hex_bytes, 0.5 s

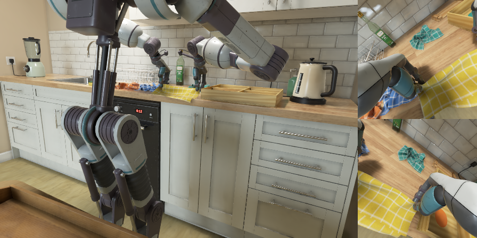R 119 165 1369, -6 99 -12, 47 13 87, 0, tips 22 48 153, 31 65 154, 5 60 154. L -99 166 1487, -7 99 -10, -47 -12 -88, 0, tips 23 -44 152, 37 -59 154, 7 -57 153. Base. Camera 1128, 1 25 97, 100 -3 0

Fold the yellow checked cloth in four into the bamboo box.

7FDA7580F92A80280EFFB8008008008008008008008008007FD58D80F6E9800804FFF800800800800800800800800800800800800
